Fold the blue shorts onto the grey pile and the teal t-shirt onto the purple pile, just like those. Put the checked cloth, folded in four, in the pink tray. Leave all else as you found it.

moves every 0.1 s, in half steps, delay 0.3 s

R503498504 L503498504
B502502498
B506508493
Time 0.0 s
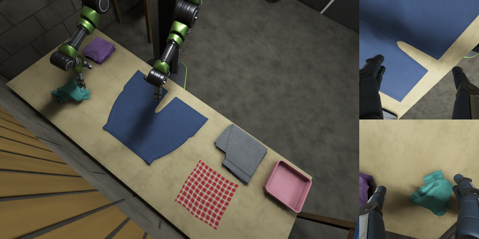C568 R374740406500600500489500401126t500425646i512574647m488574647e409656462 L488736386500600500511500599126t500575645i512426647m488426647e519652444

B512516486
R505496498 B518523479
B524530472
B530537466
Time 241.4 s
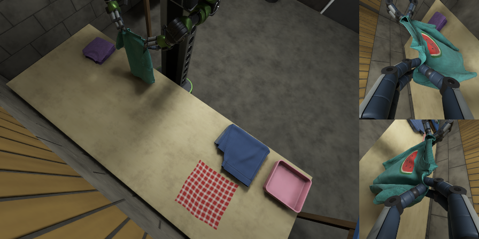C568 R436689450536552423485421440000t500505642i512516646m488514643e473661542 L471688423415552514553579530000t500507646i512495647m488496648e553662482

R501498503512526493500 L504500500511474492500
R499498502510520494500 L502500501510480494500
R499500502506512496500
hold
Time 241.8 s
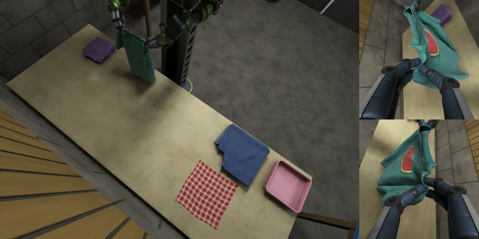C568 R435689451523557421468428438000t500505642i512516646m488514643e474660546 L471688423418557502552572546000t500507646i512495647m488496648e556661482

R500500500 L501500498500498500500
hold
hold
hold
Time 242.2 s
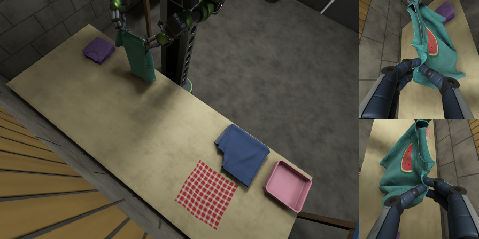C568 R435689451520559422464430438000t500505642i512516646m488514643e473659547 L471688423419559500551570550000t500507646i512495647m488496648e557660482

hold
R498500499
R499500497
hold
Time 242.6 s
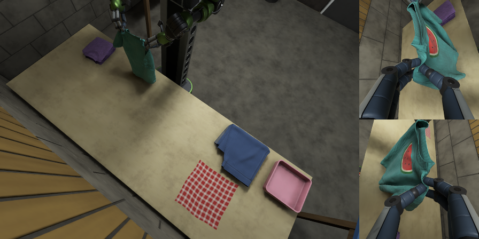C568 R435689451520559422464430438000t500505642i512516646m488514643e473659547 L471688423419558499550570550000t500507646i512495647m488496648e557660482

hold
hold
hold
hold
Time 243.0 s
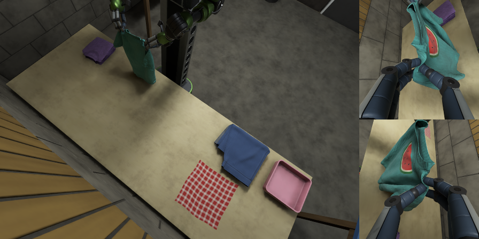C568 R435689450520559422464430438000t500505642i512516646m488514643e473659547 L471688423419559499550570550000t500507646i512495647m488496648e557660482

hold
hold
hold
hold
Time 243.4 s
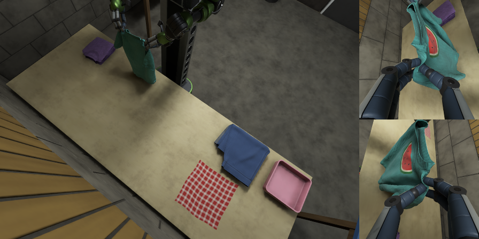C568 R435689451520559422464430438000t500505642i512516646m488514643e473659547 L471688423419558499550570550000t500507646i512495647m488496648e557660482

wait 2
R496490498494500499500 L499490497498500504500
R495480497489498499500 L498480495498502508500
R492472498487498499500 L499474493499502513500
R494472499487498499500 L499474493499502513500
R496480498 L500482496
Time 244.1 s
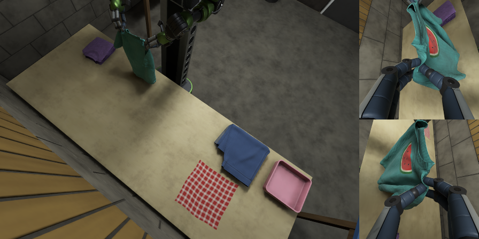C568 R435687450521557420464428440000t500505642i512516646m488514643e474659546 L471686422418557499549572550000t500507646i512495647m488496648e557660483

R498490499
hold
hold
hold
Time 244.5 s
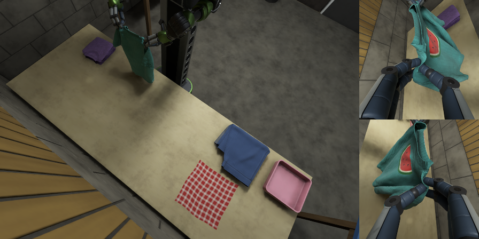C568 R434684450522552417464426444000t500505642i512516646m488514643e476659544 L471683421415552500546574549000t500507646i512495647m488496648e554660484

hold
hold
hold
hold
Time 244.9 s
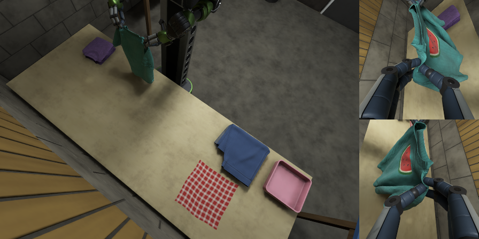C568 R434684450522552417464425444000t500505642i512516646m488514643e476659544 L471683421415552500546575549000t500507646i512495647m488496648e554660484

hold
hold
hold
R504502506 L504504506
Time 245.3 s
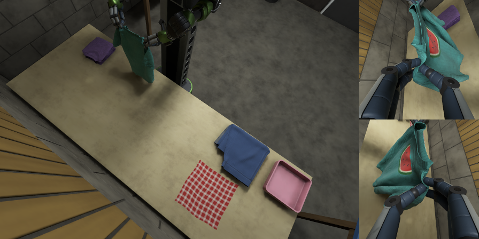C568 R434684450522552417464425444000t500505642i512516646m488514643e476659544 L471683421415552500546575549000t500507646i512495647m488496648e554660484

R509508513501500498500 L509510513
R518516522 L518518524501498498500
R525522527504502497500 L521526530502496496500
R525532527506506501500 L519534529503494495500
R519538520510510502500 L514540522502492492500
R505544504510510502500 L503544508502492490500
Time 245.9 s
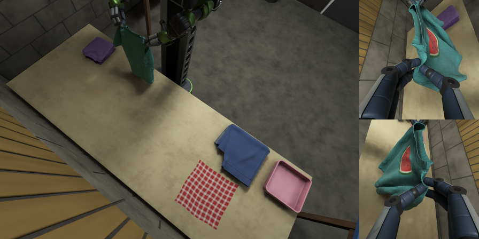C568 R436685452522552418463426443000t500505642i512516646m488514643e480656547 L473685424415553499546574549000t500507646i512495647m488496648e557657489

R492544489510510502500 L491544491501492489500
R482544476510510502500 L483544479501492489500
R481542471510510502500 L478542472501490489500
R479540470511512501500 L476540471501488489500
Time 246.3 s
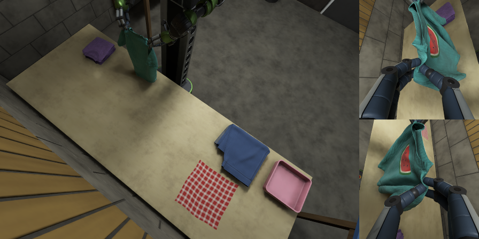C568 R439692455517556419461429442000t500505642i512516646m488514643e479654553 L475692427418557496547571552000t500507646i512495647m488496648e562655489

R477536469511514501500 L476536471501484489500
R477534469511516501500 L476534471502484490500
R477534469510518502500 L477534469502482490500
R477534469511520501500 L475534468502480490500
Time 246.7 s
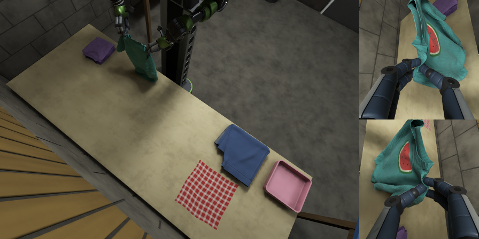C568 R435700450512562422458432440000t500505642i512516646m488514643e471658552 L471700423422562492548568555000t500507646i512495647m488496648e563659481

R478534467511522501500 L474534470502478490500
R476534467509524500500 L474534470502476490500
R478536467509528500500 L474534470502474492500
R477534469509530500500 L474536470503472493500
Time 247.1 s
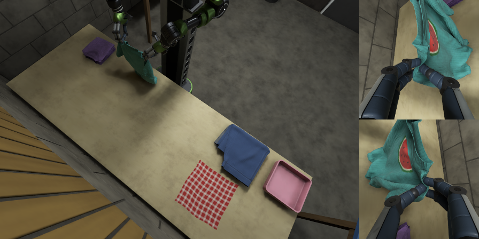C568 R431706445503566425452436441000t500505642i512516646m488514643e464661549 L467706417427567484545564562000t500507646i512495647m488496648e561662474

R480534468509530500500 L476536471503470493500
R479534470508528497500 L476534471503470493500
R478534467508528497500 L476534471504470491500
R477534469508528497500 L474534470504472491500
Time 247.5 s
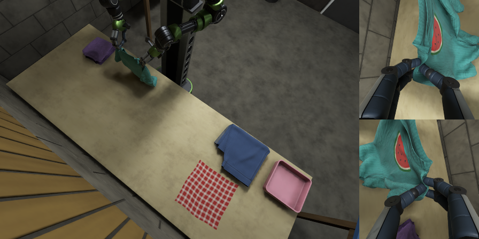C568 R427712440492570429443439445000t500505642i512516646m488514643e459664547 L463712412433570475539562568000t500507646i512495647m488496648e559664469

R478534467507528499500 L474536470503472493500
R478536467508528497500 L474534470505472494500
R477536469508528497500 L476534471505474494500
R477534469506526496500 L476534471505474494500
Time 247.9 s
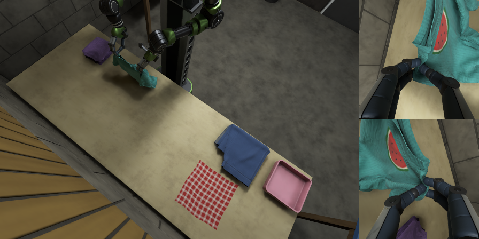C568 R422719433480574436432442454000t500505642i512516646m488514643e453667540 L458719406444575464528558577000t500507646i512495646m488496648e554668462

R477534469506526496500 L476536471505474494500
R479534470506526496500 L474534470504472495500
R479534470508526497500 L476534471504474495500
R481528474506522496500 L481528475504478495500
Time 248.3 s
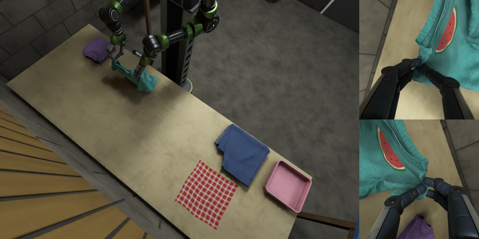C568 R418726428471578444424446464000t500505642i512516646m488514643e450669533 L453726400453578458517554582000t500507646i512496646m488496648e547670457

R487520481504518497500 L487522481504484495500
R494510490 L492510489503490499500
R499504497 L499504497
L502500501500498500500
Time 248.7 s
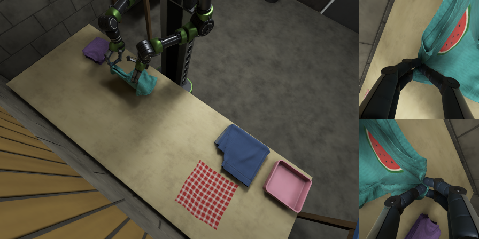C568 R414732422465580452418449473000t500505642i512516646m488514643e447671526 L449731395462580454506552585000t500507646i512496646m488496648e541671452

hold
hold
hold
hold
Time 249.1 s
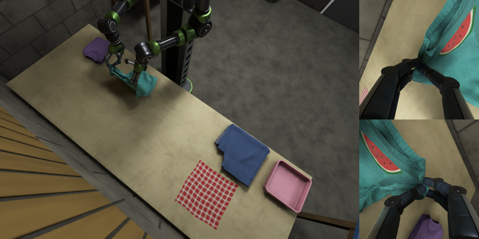C568 R413733421464581453417449476000t500505642i512516646m488514643e446671525 L449733394464581454503551586000t500507646i512496646m488496648e540671452

hold
hold
hold
hold
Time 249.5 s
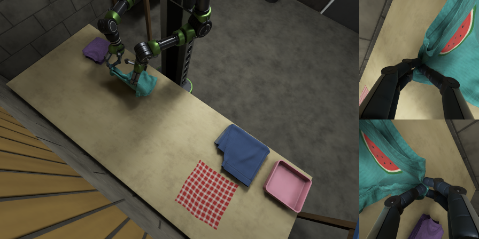C568 R413733421464581453417449475000t500505642i512516646m488514643e446671525 L449733394464581454503551586000t500507646i512496646m488496648e540671452

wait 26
R495504496503500499500 L497504496
R489510490 L490510489501500498500
R481518480503500499500 L481518480503500499500
R475524473504500497500 L475524473504500497500
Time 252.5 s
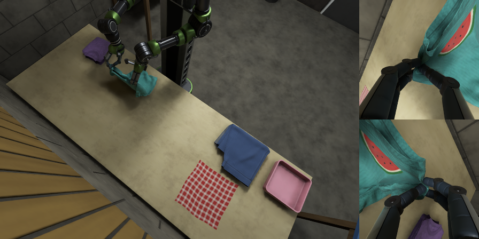C568 R413733421464581453417449475000t500505642i512516646m488514643e446671524 L449733394464581454503551586000t500507646i512496646m488496648e540672451

R471528468 L472528469504500497500
R469530468504500497500 L471530467504500495500
R470530470504500497500 L472530469
R472530471504502497500 L472530469504500497500
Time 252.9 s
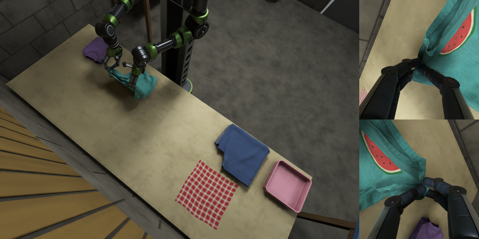C568 R409737417466582455417451474000t500505642i512516646m488514643e444672518 L444737389465582455504549587000t500507646i512496646m488496648e534672448

R472532471504502497500 L473532472504500497500
R473534472 L473534472
R473534472503500499500 L473534472503500499500
R473534474503500499500 L473534472503500499500
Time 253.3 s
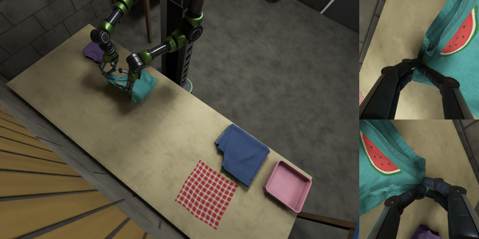C568 R404743411467584457416453474000t500505642i512516646m488514643e441672509 L439743384467584457505547588000t500507646i512496646m488496648e526672442

R472534471503500499500 L474534470
R473532474504500497500 L475534473501500498500
R478528476 L480528477501500498500
R484520483 L484520483
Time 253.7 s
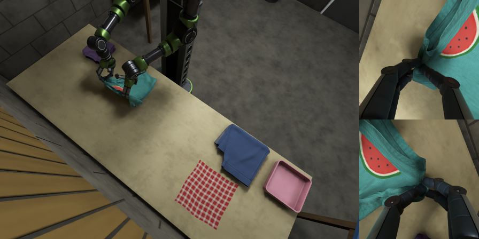C568 R399749406468585458415454473000t500505642i512516646m488514643e437672500 L434749379468585459506545589000t500507646i512496646m488496648e518671436

L493510492
R496504498 L497504496
L502500501
R501498503
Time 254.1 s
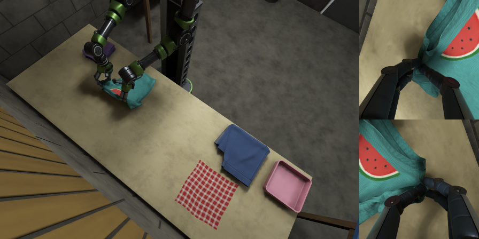C568 R395754402469586459415456472000t500505642i512516646m488514643e434670494 L431754375468586459506545589000t500507646i512496646m488496648e513670432

hold
hold
R496504500 L496504498
R490510498 L490510498
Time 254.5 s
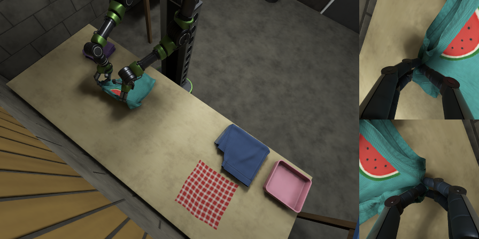C568 R395754402468586459415455472000t500505642i512516646m488514643e433670494 L431754375468585459506545589000t500507646i512496646m488496648e512670432

R483518494 L485518495
R477524493 L478524494
R475528493 L475526493
R473528492 L473526492
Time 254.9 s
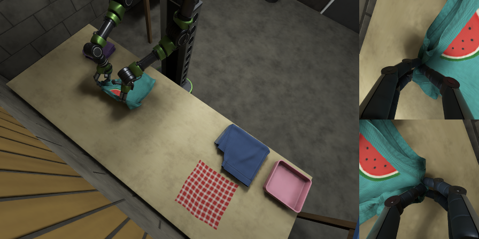C568 R394756402469586459415455472000t500505642i512516646m488514643e432670492 L429756374468585459506545589000t500507646i512496646m488496648e510669430

R475526493 L476528491
R475526493 L477528492
R477528493 L477528492
R476528491499500502500 L476528491
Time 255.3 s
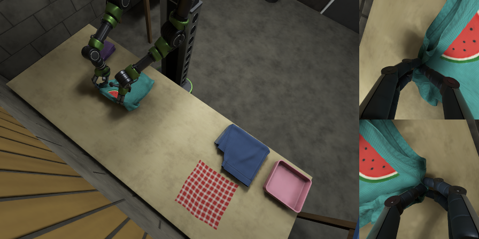C568 R389761400469586459415455472000t500505642i512516646m488514643e429668487 L424761373468586459506545589000t500507646i512496646m488496648e504666426

R476530491 L476530489499500502500
R478528490497500501500 L476530489
R482524491 L482526491
R486518493 L487516494
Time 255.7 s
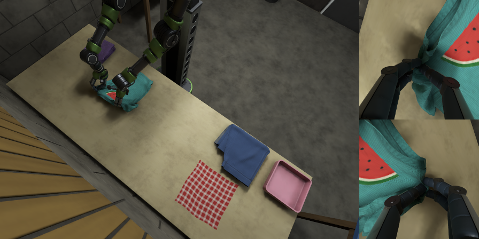C568 R384766398468585459415455472000t500505642i512516646m488514643e424665480 L420766371468585459506545589000t500507646i512496646m488496648e494661420

hold
hold
hold
hold
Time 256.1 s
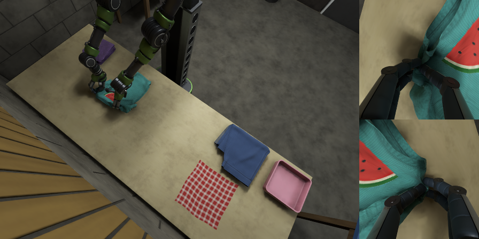C568 R381770397468585458415455473000t500505642i512516646m488514643e420662475 L417770369468585458506546589000t500507646i512496646m488496648e484654413

hold
R501498503
hold
Rt500505495i500497501m500494502 Lt500474485
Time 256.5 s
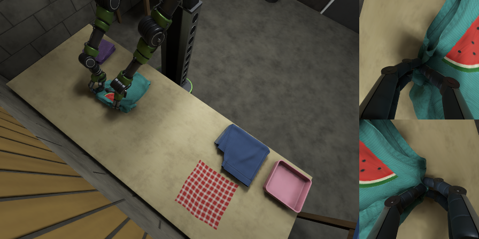C568 R381770397468585458415455473000t500505642i512516646m488514643e420662474 L417770369468585459506546589000t500507646i512496646m488496648e481651411

R499496502499500502500t500470503i500505501m500507505 L502494501t500481489i500512493m500515491
R500492500t500461502i500511501m500514505 L503492499497500501500t500500496i500496498m500498496
R500490500t500461501i500513500m500515503 L503488499t500515499i500482500m500484498
R500490500t500485500i500507500m500507500 L504488500t500520501i500480501m500481500
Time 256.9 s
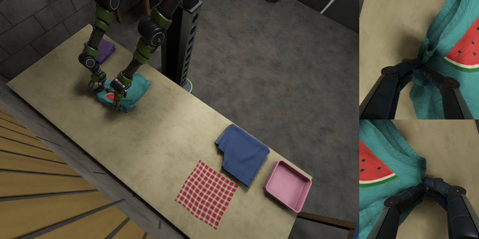C568 R381770396468585458415454473000t500499643i512516647m488514645e419662474 L416770369468585459506545589000t500507646i512496646m488496648e481651410

R500490500t500502501i500501500m500501499 L502488501t500518502i500482501m500480501
R500490500499500502500t500508501m500498499 L502490501t500509501i500492501m500490501
R499490497 L499490497499500502500t500502500
R499490497t500503500 L501490498
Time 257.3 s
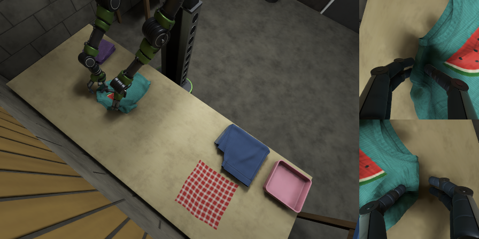C568 R381769396468585458416454473042t500467645i512526647m488526647e420662475 L417769369468585458506546588029t500524645i512477647m488478647e486655414

R498490499 L501488498
R500490500497500501500 L502490501497500501500
L502490501
hold
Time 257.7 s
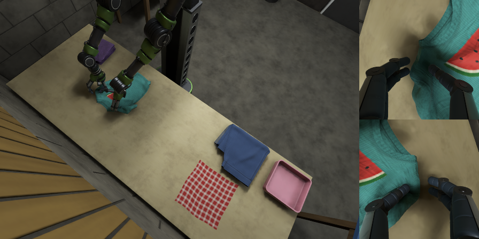C568 R380768396467584457416453473035t500473645i512525647m488525647e421663476 L416768368467584458505546588035t500526645i512474647m488474647e488656415

hold
hold
hold
hold
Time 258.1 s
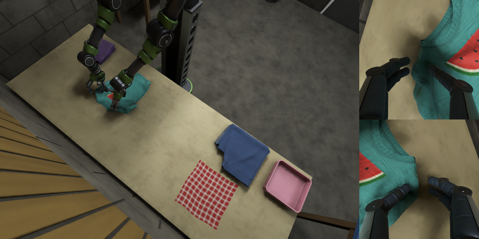C568 R380767396467584456416453473034t500474645i512525647m488525647e421663477 L416767368467584457505547588035t500526645i512474647m488474647e489658416

L502498501
R503496504 L504496502
hold
R503496504
hold
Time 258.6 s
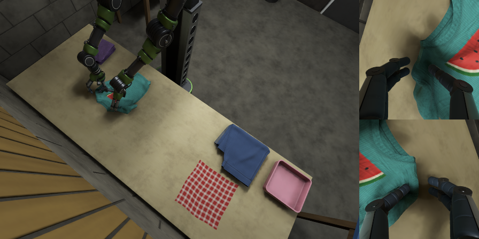C568 R380767396467584456416453473034t500474645i512525647m488525647e421663477 L416767368467584457505547588035t500526645i512474647m488474647e489658416

hold
hold
R501484503t500494500i500507500m500506500 L504484502t500507500i500494500m500494500
R500468504503500499500t500487500i500513500m500513500 L504468502503500499500t500513500i500488500m500488500
R501448507 L508448502
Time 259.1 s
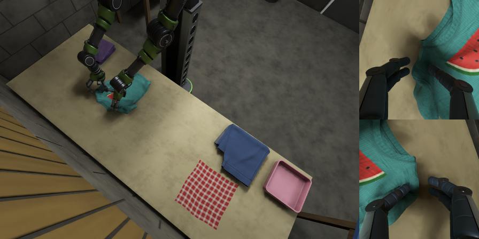C568 R380767396467584457416453473034t500474645i512525647m488525647e421664477 L416767368467584457505547588035t500526645i512474647m488474647e490658416

R502434510503500499500 L512434503503500499500
R509432519504500497500 L524430509504500497500
R514436531504500495500 L534434516504500495500m500498500
R521442541507500494500 L543442520505500494500
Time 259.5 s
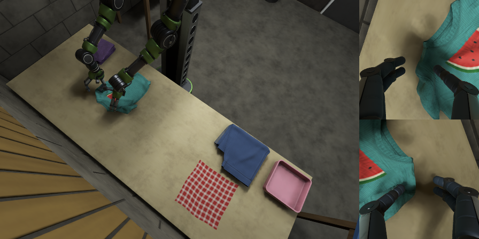C568 R380759397467584458416454473058t500462645i512537647m488537647e424666482 L417759368467585458505546589058t500538645i512464647m488464647e496662421

R523446544507500494500 L548446525507500494500
R525446545507500494500 L552446527507500494500
R525448545507500494500 L553446527507500494500
R527446546507500494500 L552448527507498494500
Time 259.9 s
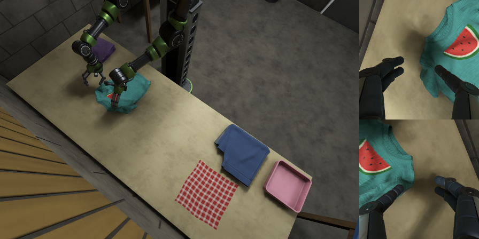C568 R383748403470587461414457471060t500461645i512538647m488538647e429669490 L424748371470587461507543590060t500539645i512463647m488462647e506667427

R525448545507500494500 L550450526507498494500
R521456539506500496500 L543456522
R517466530505500498500 L534466518504500495500
R509482518 L519480511
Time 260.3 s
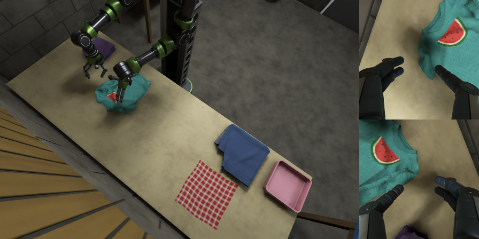C568 R388739411473589464413462469060t500461645i512538647m488538647e433671498 L433739376473589465508539592060t500539645i512463647m488462647e514670432

hold
R501498503
hold
hold
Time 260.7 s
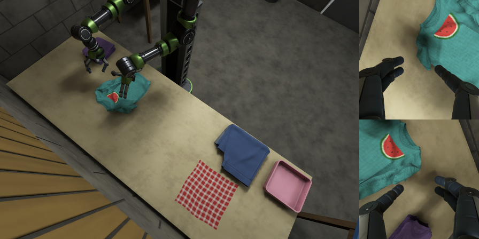C568 R390735415474590466413463468060t500461645i512538647m488538647e435671501 L437735378474591466509537593060t500539645i512463647m488462647e517671435

L502498501 B500501499
B501504492
B503510478
B506516462
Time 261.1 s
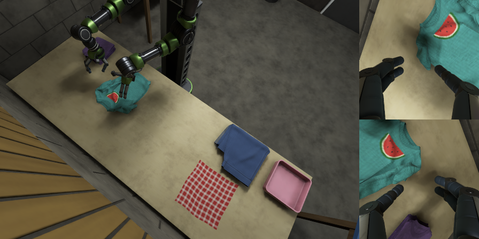C568 R389735415474591466413463468060t500461645i512538647m488538647e435671501 L437735378475591467509537593060t500539645i512463647m488462647e517671434

B508522448
B510527438
B511530431
B512531428
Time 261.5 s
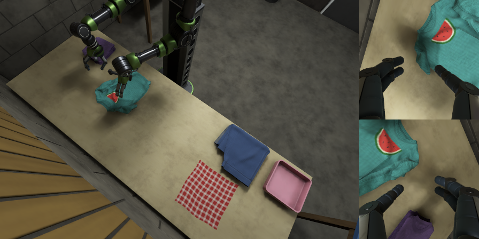C568 R385735421471590469410463477060t500461645i512538647m488538647e440671501 L429735380471591469518537591060t500539645i512463647m488462647e514671427

B511530429
B510528435
B509524444
B507519456
